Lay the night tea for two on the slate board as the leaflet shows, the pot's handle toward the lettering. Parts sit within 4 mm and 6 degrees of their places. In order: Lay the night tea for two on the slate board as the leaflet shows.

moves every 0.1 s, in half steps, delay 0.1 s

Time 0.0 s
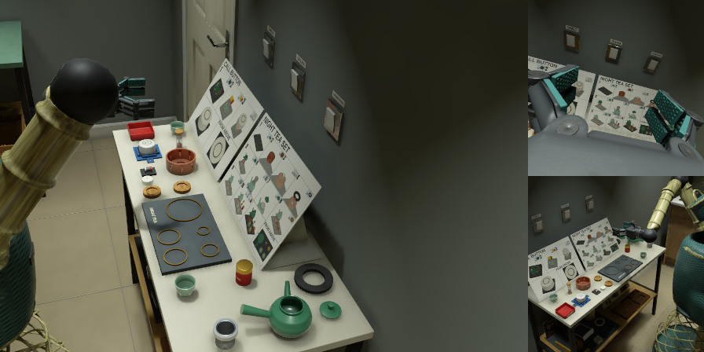C535 R434674589593508536536503407112e427613472

hold
B498500505
B492500517
B484500533
R492498503 B477499549
B471498561
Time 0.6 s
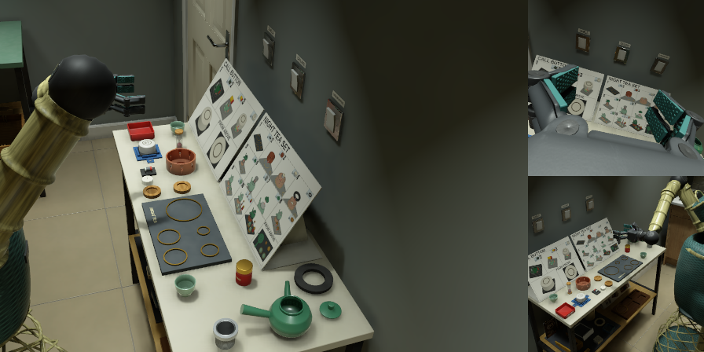C535 R419674597589508544544503410112e422613480

B468498566
B467498566
B469498563
R500500500 B473499556
B478499544
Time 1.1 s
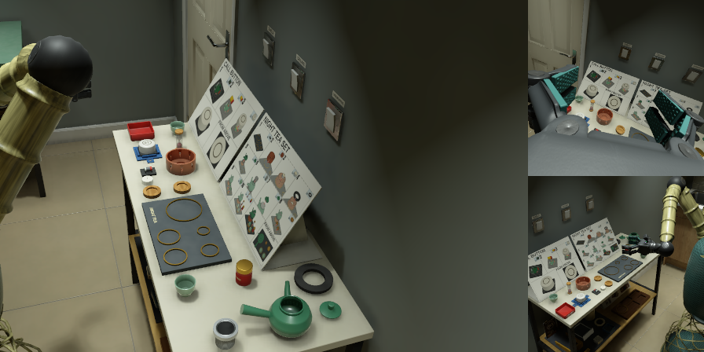C535 R376674611577507564564503423112e407613499

B485499529
R504500500 B493500512
hold
hold
R499500498
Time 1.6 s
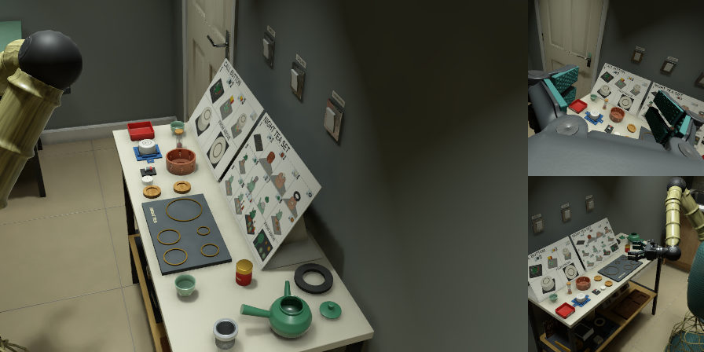C535 R367674613573508568568503426112e403613502

hold
hold
hold
R508508505
R519516512498498501500
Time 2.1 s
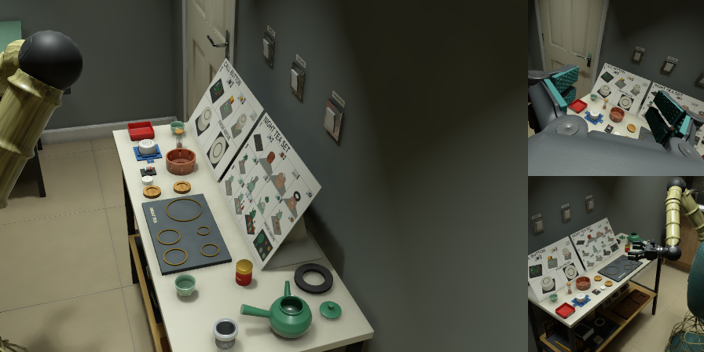C535 R367675613573507568568503426112e403614502

R540532522497496502500
R557546530495496503500
R568556537492494505500
R575562540490492506500
R578566541490490506500
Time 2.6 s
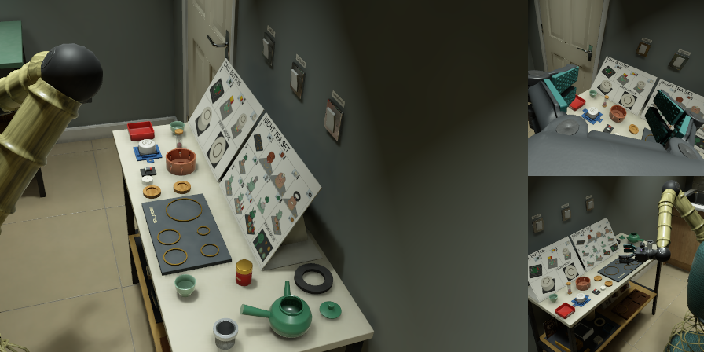C535 R383688622570514570571501429112e416622504

R579566543488490507500e560544493
R579564543486488509500e557544490
R578562541488488510500e558548487
R578564541488488510500
R579566543486488509500
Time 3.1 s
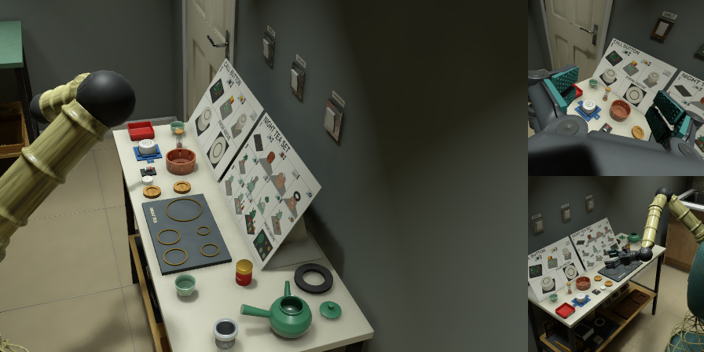C535 R404705633561527574577500436112e431635502

R577564544486486509500
R578564541486486509500
R578564541488488510500
R579564543488488510500
R577564544486488509500e527542505
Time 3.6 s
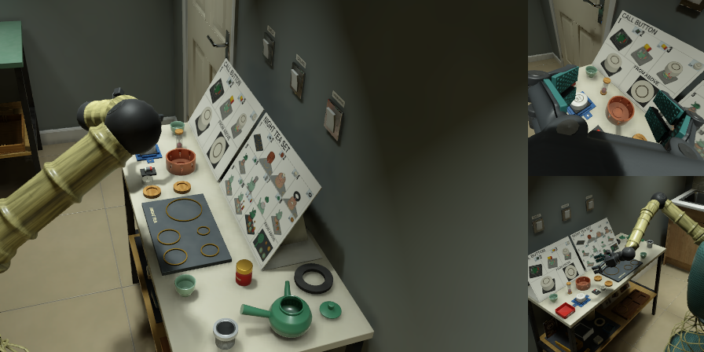C535 R426723645550541576584499445112e443649501

R576564542488488507500e520538509
R573568541490490506500
R571572538491492508500
R558572532493492507500
R543566523493494504500
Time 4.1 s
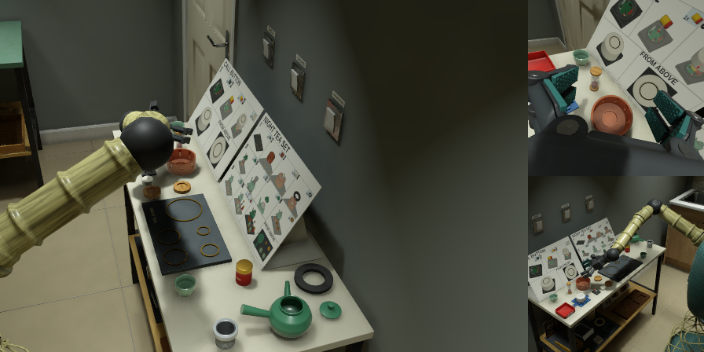C535 R445742655540552576588500453112e448661505

R525552513497496502500
R511536507498498501500
R504526502
R500514500
R497508499
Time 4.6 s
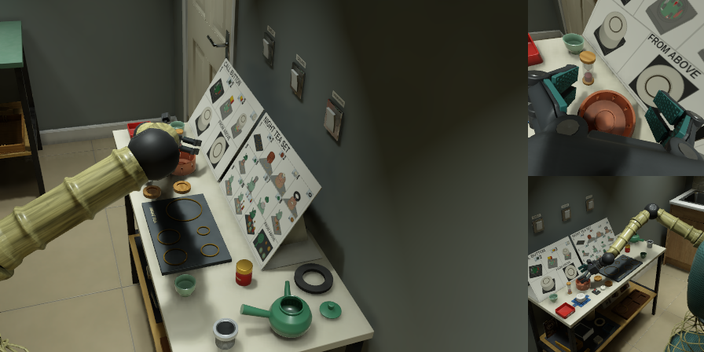C535 R449752657538554575589500455112e449668508

R500506500
R500504500
hold
hold
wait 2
R499514498
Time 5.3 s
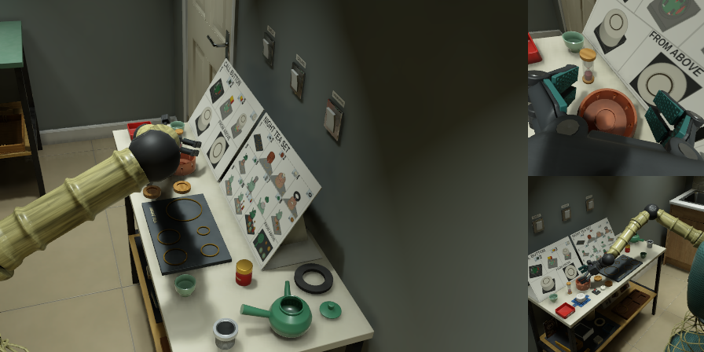C535 R449753657538554575589500455112e450669508

R500528496
R500542496502500499500
R499544498
R498538501
R501524502
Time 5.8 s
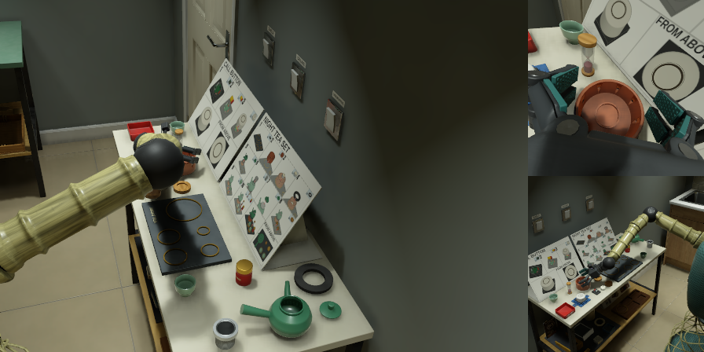C535 R449762656539553575589500454112e452677509

R500516500
R499510498
R500506500
hold
hold
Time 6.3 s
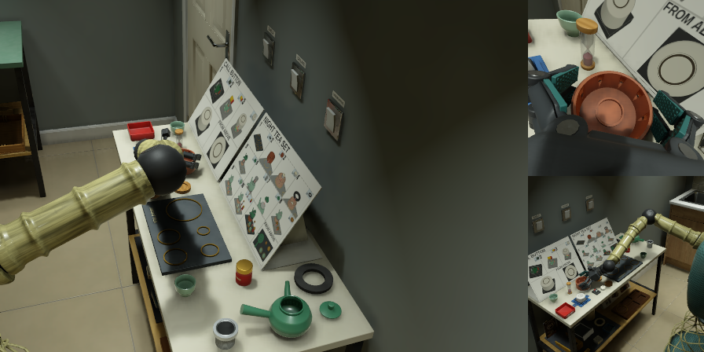C535 R449766656539553576589500454112e453679509

R497498499500500500481
hold
R500500500
hold
hold
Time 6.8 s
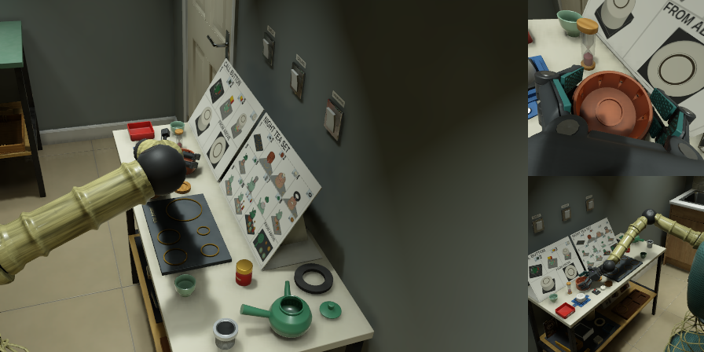C535 R448765656539553576589500455102e453679509

hold
R500488500
R501474494
R504458472500502500500
R506450446500504500500e507450451
R513458419500506500500e515454434
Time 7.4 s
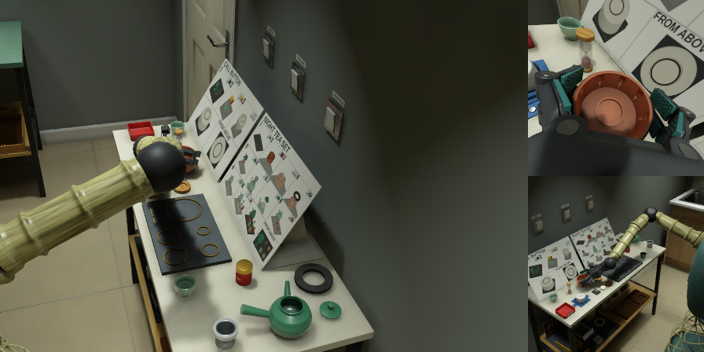C535 R449758650540553575588500453102e454672503

R517472402498510501500
R518484394498510501500
R517490392500512500500
R517492392500512500500
R516494393500512500500
